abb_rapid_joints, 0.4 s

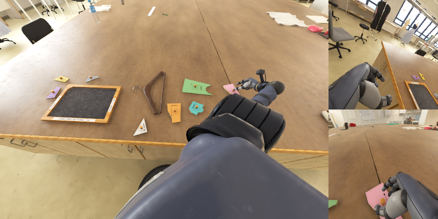R joints -6 33 98 73 44 -76 -1, 159 -804 60, 62 11 -77, 17 -99 0, 23, tips 15 20 125, 15 73 125, 6 43 74, -10 40 66, -21 39 60. L joints 0 27 44 127 54 -80 62, 469 424 248, 63 -62 -47, -66 -74 11, 23, tips 15 -20 124, 15 -73 125, 6 -44 74, -10 -40 66, -22 -39 60. Torso joints 675. Base. Camera 102 -50 595, 41 -39 -82, -69 -72 0
T_ROB_R: MoveAbsJ [-5.8,33.5,97.7,72.9,43.7,-75.9,-1.1], vmax, fine, tool0;
T_ROB_R: g_MoveTo 23.4;
T_ROB_R: Set_thumb [14.7,19.9,124.7];
T_ROB_R: Set_index [15.4,73.2,125.4];
T_ROB_R: Set_middle [6.1,43.3,74.3];
T_ROB_R: Set_ring [-9.9,40.2,66.4];
T_ROB_R: Set_little [-21.4,38.7,59.6];
T_ROB_L: MoveAbsJ [-0.3,26.9,43.8,126.5,53.9,-80.4,62.4], vmax, fine, tool0;
T_ROB_L: g_MoveTo 23.2;
T_ROB_L: Set_thumb [15.0,-20.3,124.5];
T_ROB_L: Set_index [15.3,-73.2,125.3];
T_ROB_L: Set_middle [6.1,-43.7,74.0];
T_ROB_L: Set_ring [-9.9,-40.3,66.2];
T_ROB_L: Set_little [-21.5,-39.2,59.7];
Set_torso [674.6];
Set_base [0.0,0.0,0.0];

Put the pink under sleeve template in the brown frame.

T_ROB_R: MoveAbsJ [-5.6,33.0,97.5,71.6,43.5,-74.3,-2.2], vmax, fine, tool0;
T_ROB_R: g_MoveTo 23.3;
T_ROB_R: Set_thumb [15.1,20.3,124.3];
T_ROB_R: Set_index [15.3,73.3,125.4];
T_ROB_R: Set_middle [6.0,43.3,73.8];
T_ROB_R: Set_ring [-9.9,40.4,66.0];
T_ROB_R: Set_little [-21.2,38.6,59.6];
T_ROB_L: MoveAbsJ [-0.3,26.9,43.8,126.6,53.8,-80.4,62.5], vmax, fine, tool0;
T_ROB_L: g_MoveTo 23.3;
T_ROB_L: Set_thumb [15.3,-20.2,123.9];
T_ROB_L: Set_index [15.0,-73.4,125.3];
T_ROB_L: Set_middle [6.0,-43.8,73.5];
T_ROB_L: Set_little [-21.3,-39.2,59.8];
